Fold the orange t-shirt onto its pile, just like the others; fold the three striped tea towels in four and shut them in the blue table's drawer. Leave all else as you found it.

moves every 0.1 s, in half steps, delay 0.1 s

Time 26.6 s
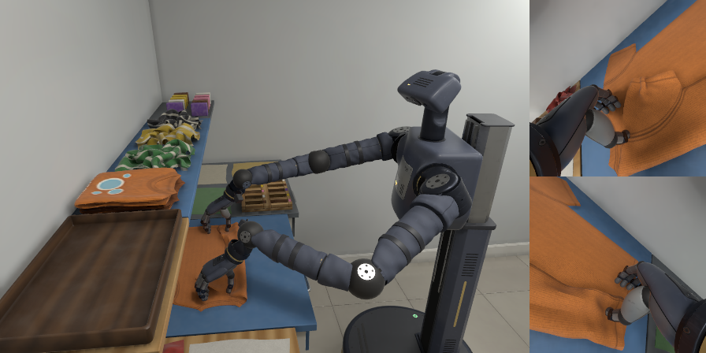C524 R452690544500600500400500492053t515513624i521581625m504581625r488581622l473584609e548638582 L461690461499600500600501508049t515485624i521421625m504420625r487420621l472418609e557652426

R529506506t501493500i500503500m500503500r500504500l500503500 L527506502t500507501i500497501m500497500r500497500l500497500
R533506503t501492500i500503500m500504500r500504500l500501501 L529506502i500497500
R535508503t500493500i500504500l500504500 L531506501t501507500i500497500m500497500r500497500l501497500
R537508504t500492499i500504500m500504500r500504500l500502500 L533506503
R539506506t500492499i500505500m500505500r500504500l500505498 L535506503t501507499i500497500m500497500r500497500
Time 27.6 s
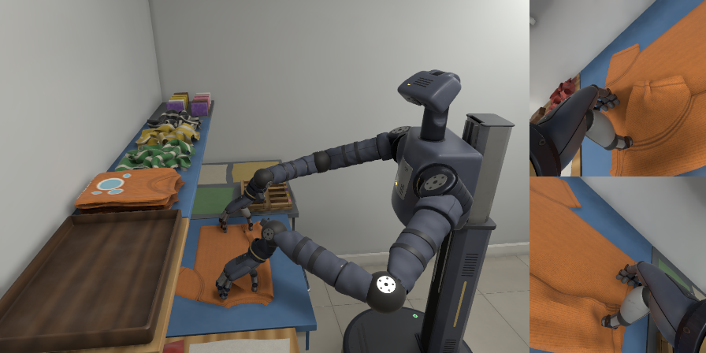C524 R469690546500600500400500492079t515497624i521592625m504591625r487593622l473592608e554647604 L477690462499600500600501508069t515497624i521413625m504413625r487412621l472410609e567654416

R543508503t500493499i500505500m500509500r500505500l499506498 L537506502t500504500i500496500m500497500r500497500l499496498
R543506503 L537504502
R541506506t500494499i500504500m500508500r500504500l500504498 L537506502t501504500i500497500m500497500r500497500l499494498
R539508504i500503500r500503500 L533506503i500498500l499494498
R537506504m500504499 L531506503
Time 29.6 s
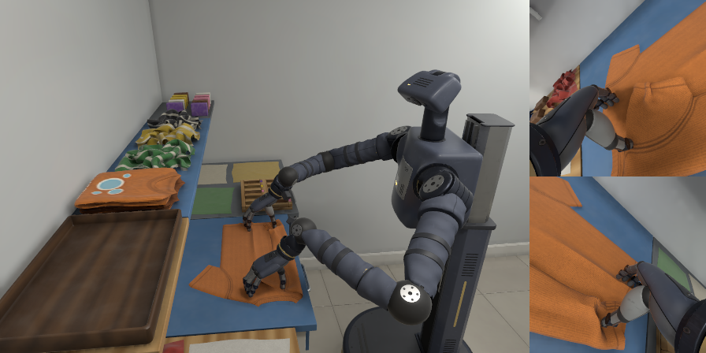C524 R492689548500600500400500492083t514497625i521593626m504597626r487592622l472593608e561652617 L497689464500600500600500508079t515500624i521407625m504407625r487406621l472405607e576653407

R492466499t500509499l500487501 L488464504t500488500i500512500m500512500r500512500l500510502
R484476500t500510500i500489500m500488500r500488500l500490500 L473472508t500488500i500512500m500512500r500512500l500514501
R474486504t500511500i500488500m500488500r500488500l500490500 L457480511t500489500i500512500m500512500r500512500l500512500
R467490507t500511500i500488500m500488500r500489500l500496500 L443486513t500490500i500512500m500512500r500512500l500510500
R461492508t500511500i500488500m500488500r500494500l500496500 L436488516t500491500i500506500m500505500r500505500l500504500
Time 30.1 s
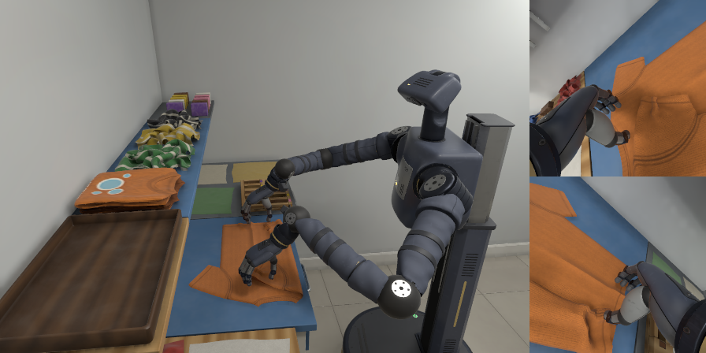C524 R488682548500600500400500492055t515509625i521580625m504580626r487575622l472577610e559649616 L491680466500600500600500508045t515484624i521424626m504423625r488424622l472424610e571652411

R458492506t500510500i500495500m500494500r500497500l500497500 L432490517t500498500i500504500m500504500r500504500l500503500
R460496506t500506500m500498500 L430492517t500497500
R462498506t501511498i500493499m500495499 L431496515t500495499i500504499
R462498506t500502500i500498500m500498500 L435498514t501484496i500509498m501505499
R462500506t500507499i500497499m500497499e489486483 L437502514t500497500i500502500m500501500
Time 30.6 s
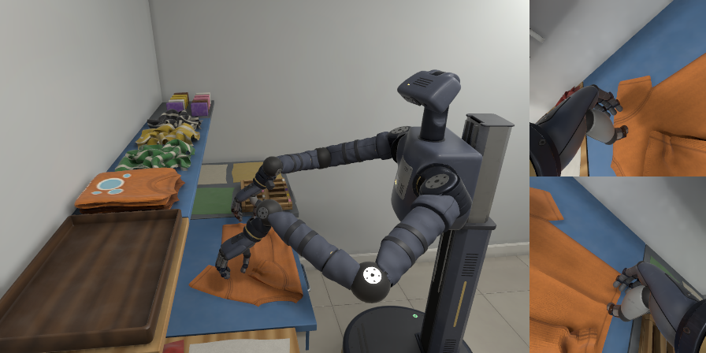C524 R477680550500600500400500492030t515524624i521568625m504569626r487568622l472571610e556646611 L472678470500600500600500508028t515475624i521433625m504431625r488432622l472429609e558651424

R464504504t501515496i500493498m500496498 L437506514t500504501i500497501
R464506504t500499500i500501500m500501500 L437510514500498500500
R464508504 L439514513m500499500
R468512503 L443518511
R472514502502500502500 L449520508
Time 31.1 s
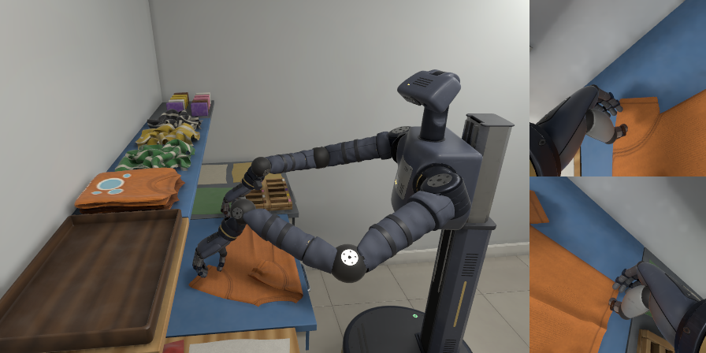C524 R467681552500600500400500492022t516529623i521566625m504567625r487568622l472571610e553643605 L455680474501600500600499508026t515474624i521433626m504433625r488432622l472429609e548648438

R480518501 L460522502
R488522500 L469526499
R492526499 L479528497
R496526499 L488524500
R498516498 L496516499
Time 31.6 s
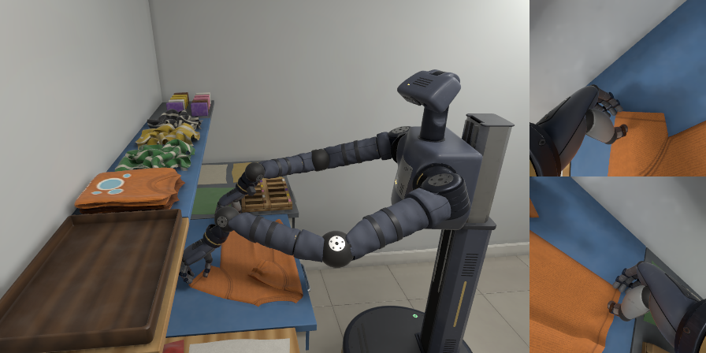C524 R462687552500600501400500492027t515526624i521567625m504568625r487568622l472571610e552644600 L444687476501600500600499509027t515474624i521433626m504432625r488432622l472429609e543646449

hold
hold
L500498500
hold
hold
R500504502 L500504500
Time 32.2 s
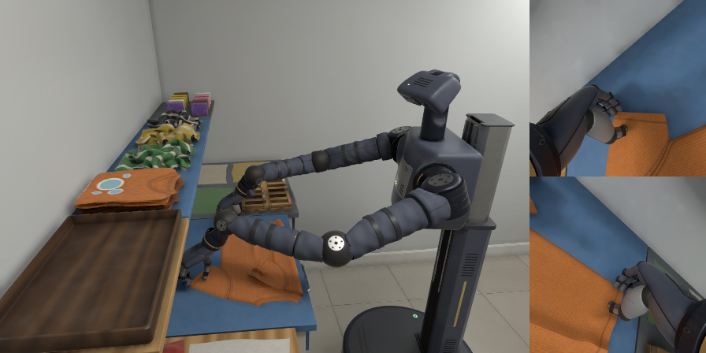C524 R461689552500600501400500492027t515526624i521567625m504568625r487568622l472571610e552645600 L444689475500600500600500509027t515474624i521433626m504432625r488432622l472429609e543647450

R500508502 L500510500
L500510500
L500508502
R502502498 L502508500
R500504498
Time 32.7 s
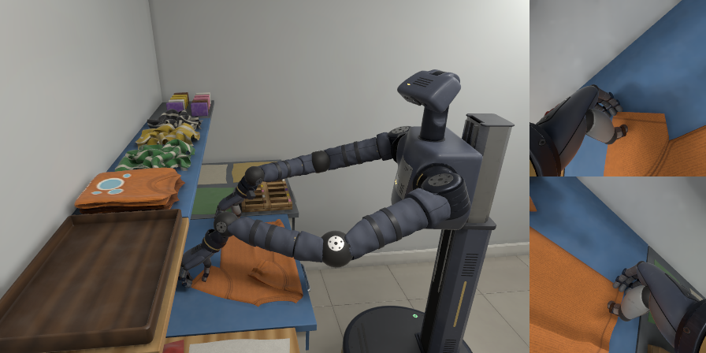C524 R461690552500600501400500492027t515526624i521567625m504568625r487568622l472571610e552645600 L443690475500600500600500509027t515474624i521433626m504432625r488432622l472429609e543647450

R500506500
L500508500i500501500r500503500l500503500
R502506502t500500501 L502508500t501494499i500504499m500501500r500506500l500507500
R504506501 L506508499t501487497i500507498m500503499
R504506501 L506508501t502478493i499512496m500506498
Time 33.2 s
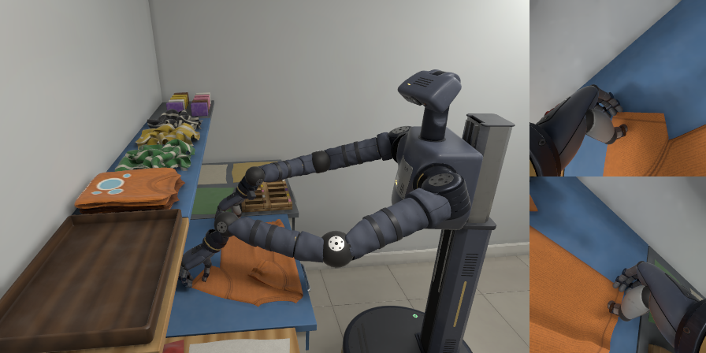C524 R462690552499600501400500492026t515526624i521567625m504568625r487568622l472571610e552646600 L444690475500600500600500509025t515473624i521434625m504433625r488435622l472432609e544647450

R506508501 L506508501t503473489i499514495m500507498r500502500l500502500
R506508501 L506506499i499511497m500506499r500502500
R506508501t499496501 L506504499t502485493i500510497m500504499r500503500l500502500
R507508503 L506504499t503486494i500512497m500504500r500503500l500503500
R507508503t500495501 L506506499t503485494i500513496r500503500l500503500
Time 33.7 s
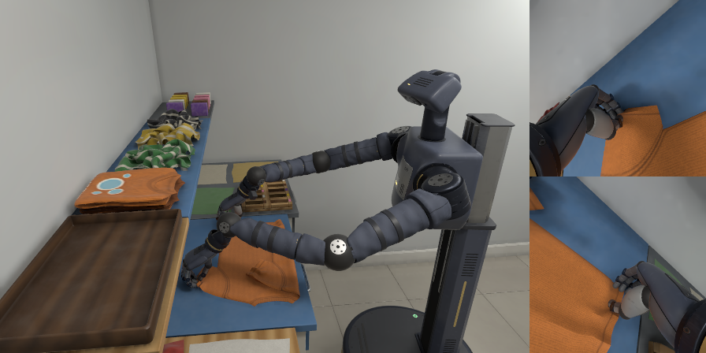C524 R463690552499600501400499492024t515529624i521567625m504568625r487568622l472571610e553646601 L445691476500600500600500509000t515454619i520441624m504441622r488440622l472437609e545649448

R507508503 L506508499t503485493i499514495m501504500r500503500l500504500
R507508503t500495500 L506508499t503484492i499516494m501504499r500503500l500504500
Rt500494500 Lt503484492r500503500
Lt503483492i499517494m500503499
R500508500t500495501 Lr500502500l500501500
